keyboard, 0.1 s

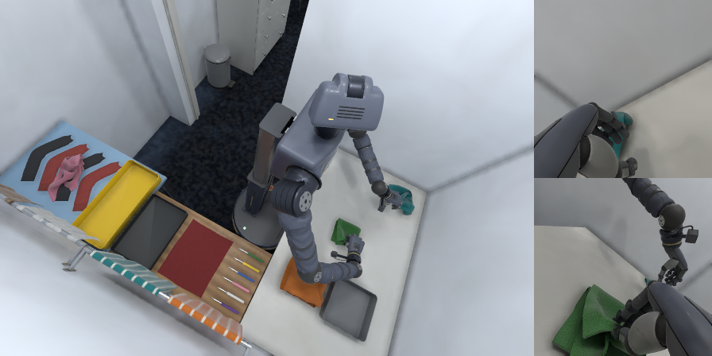R 586 1247 178, 15 93 33, 40 -36 84, 0, tips 17 38 124, 22 52 126, 4 48 125, -13 47 122, -27 49 109. L 828 1198 351, 25 97 -6, -94 26 21, 28, tips 15 -25 125, 21 -69 125, 4 -68 125, -12 -68 122, -27 -71 109. Base. Camera 2085, 11 92 38, 99 -12 0

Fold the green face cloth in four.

R> d3 r4 w4 L> x1
